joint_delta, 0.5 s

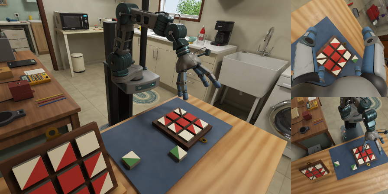R joints 62 -80 7 100 6 38 93, 621 -23 193, 57 10 -82, 18 -98 0, 160, tips 0 -94 158, 94 0 157, 0 93 158, -94 0 158. Torso joints 528. Base. Camera 971 -569 494, -69 52 -51, 58 81 6

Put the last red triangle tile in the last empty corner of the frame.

R513492484520489497501500t500500500i500500500m500500500r500500500 B500500500
